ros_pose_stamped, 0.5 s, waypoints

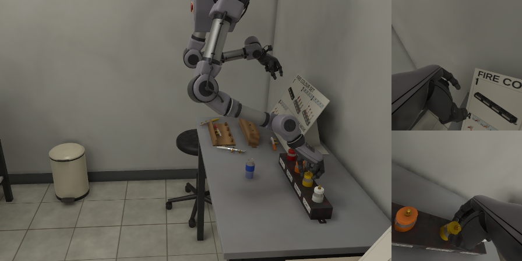R 321 -436 93, 1 0 -100, 95 -32 1, 24, tips 15 26 124, 22 66 125, 5 64 125, -12 41 57, -27 38 52. L 389 300 253, 36 -30 -88, -64 -77 0, 28, tips 15 -17 125, 23 -76 126, 5 -43 74, -11 -40 66, -27 -38 59. Base. Camera -201 -1620 826, 8 91 -42, 100 -8 1
right_pose: {position: {x: 0.3214, y: -0.4363, z: 0.0933}, orientation: {x: 0.812, y: 0.584, z: 0.003, w: 0.002}}
right_gripper: {position: 0.0235}
right_thumb: {thumb_x: 0.0152, thumb_y: 0.0263, thumb_z: 0.1241}
right_index: {index_x: 0.0222, index_y: 0.0660, index_z: 0.1253}
right_middle: {middle_x: 0.0050, middle_y: 0.0637, middle_z: 0.1254}
right_ring: {ring_x: -0.0116, ring_y: 0.0412, ring_z: 0.0572}
right_little: {little_x: -0.0274, little_y: 0.0384, little_z: 0.0525}
left_pose: {position: {x: 0.3889, y: 0.2995, z: 0.2529}, orientation: {x: 0.911, y: -0.332, z: 0.228, w: 0.083}}
left_gripper: {position: 0.0280}
left_thumb: {thumb_x: 0.0153, thumb_y: -0.0167, thumb_z: 0.1246}
left_index: {index_x: 0.0231, index_y: -0.0759, index_z: 0.1260}
left_middle: {middle_x: 0.0050, middle_y: -0.0434, middle_z: 0.0740}
left_ring: {ring_x: -0.0113, ring_y: -0.0402, ring_z: 0.0659}
left_little: {little_x: -0.0271, little_y: -0.0378, little_z: 0.0591}
base: {forward: 0.0000, left: 0.0000, turn_left: 0.000}

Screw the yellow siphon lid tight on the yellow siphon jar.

right_pose: {position: {x: 0.3177, y: -0.4324, z: 0.0896}, orientation: {x: 0.979, y: 0.204, z: -0.001, w: 0.001}}
right_gripper: {position: 0.0081}
right_thumb: {thumb_x: 0.0181, thumb_y: 0.0585, thumb_z: 0.1121}
right_index: {index_x: 0.0212, index_y: 0.0501, index_z: 0.1203}
right_middle: {middle_x: 0.0050, middle_y: 0.0458, middle_z: 0.1174}
right_ring: {ring_x: -0.0115, ring_y: 0.0419, ring_z: 0.0559}
right_little: {little_x: -0.0273, little_y: 0.0391, little_z: 0.0511}
left_pose: {position: {x: 0.3881, y: 0.3005, z: 0.2528}, orientation: {x: 0.912, y: -0.332, z: 0.228, w: 0.083}}
left_gripper: {position: 0.0278}
left_thumb: {thumb_x: 0.0152, thumb_y: -0.0168, thumb_z: 0.1246}
left_index: {index_x: 0.0233, index_y: -0.0763, index_z: 0.1260}
left_middle: {middle_x: 0.0050, middle_y: -0.0432, middle_z: 0.0734}
left_ring: {ring_x: -0.0114, ring_y: -0.0406, ring_z: 0.0658}
left_little: {little_x: -0.0271, little_y: -0.0378, little_z: 0.0592}
base: {forward: -0.0001, left: 0.0002, turn_left: 0.000}
